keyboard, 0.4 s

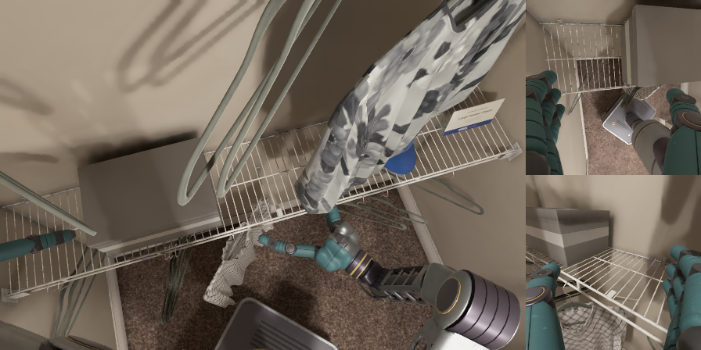R 80 1190 336, -77 3 64, 64 -4 77, 202, tips 0 -120 232, 37 117 235, 0 117 234, -37 117 234. L -597 969 182, 13 92 36, 96 -21 20, 202, tips 0 120 232, 37 -116 234, 0 -117 235, -37 -116 235. Camera 2308, 0 93 36, 100 1 0

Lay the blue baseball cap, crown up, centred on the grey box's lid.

R> d96 r4 w9 e5 l2 L> a1
